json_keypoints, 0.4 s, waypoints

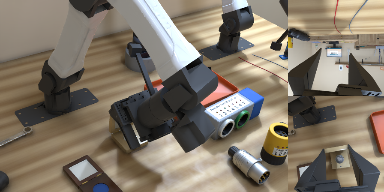R 225 -217 937, -61 1 -79, 1 100 0, 62. L 359 300 960, 85 -10 -52, 22 96 17, 75. Camera 784 -625 1487, -62 51 -60, 59 81 8
{"right": {"points": [298.5, -218.2, 1032.1, 225.1, -258.3, 936.8, 225.6, -176.3, 937.2]}, "left": {"points": [257.3, 312.3, 1021.8, 369.9, 345.4, 968.2, 348.9, 254.2, 951.8]}}

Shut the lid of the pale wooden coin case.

{"right": {"points": [325.6, -218.9, 1023.8, 257.0, -258.0, 924.9, 257.5, -177.0, 925.6]}, "left": {"points": [257.3, 312.2, 1021.9, 369.9, 345.3, 968.3, 348.8, 254.1, 951.9]}}
